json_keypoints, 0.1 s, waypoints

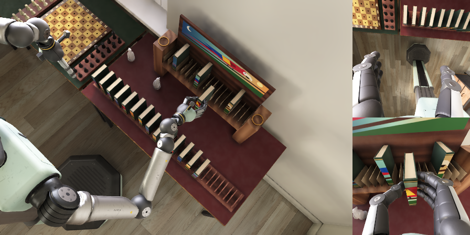R 779 -306 306, 92 -4 -38, -3 -100 3, 19, tips 0 -19 144, 23 18 146, 0 18 146, -23 18 146. L 434 189 507, 0 0 -100, 0 -100 0, 126, tips 0 76 145, 23 -74 147, 0 -74 147, -23 -74 147. Base. Camera 302 -487 1552, 26 16 -95, 67 -74 6
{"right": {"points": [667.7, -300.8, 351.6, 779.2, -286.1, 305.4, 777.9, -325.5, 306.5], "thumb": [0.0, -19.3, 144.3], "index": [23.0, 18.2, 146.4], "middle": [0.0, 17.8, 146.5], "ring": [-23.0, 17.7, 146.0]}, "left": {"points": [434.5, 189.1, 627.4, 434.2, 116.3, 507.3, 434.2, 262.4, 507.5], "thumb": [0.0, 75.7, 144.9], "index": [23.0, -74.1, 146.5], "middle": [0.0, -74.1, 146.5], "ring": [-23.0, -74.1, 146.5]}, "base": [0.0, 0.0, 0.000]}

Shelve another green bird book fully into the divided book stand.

{"right": {"points": [738.2, -304.4, 351.4, 849.6, -297.1, 305.6, 848.8, -321.8, 306.3], "thumb": [0.0, 5.0, 132.8], "index": [23.0, 4.9, 141.3], "middle": [0.0, 4.5, 141.7], "ring": [-23.0, 5.6, 141.5]}, "left": {"points": [434.2, 189.6, 627.1, 434.1, 116.7, 507.0, 434.1, 262.8, 507.2]}, "base": [0.2, -0.4, 0.000]}
